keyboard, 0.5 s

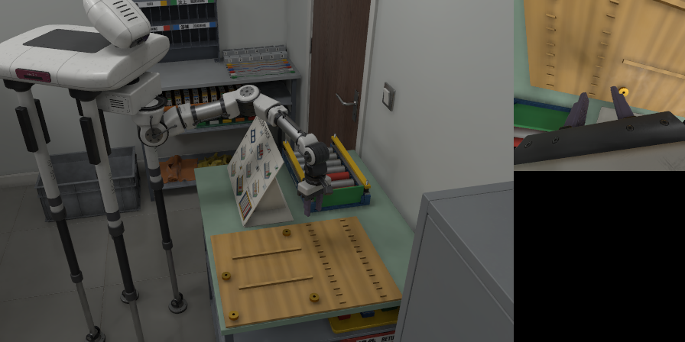R 174 1039 1368, -1 100 0, -79 -1 -61, 41. Base. Camera 1169, -1 54 84, 100 2 0

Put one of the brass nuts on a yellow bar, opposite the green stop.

> a82 f6 s77 q9
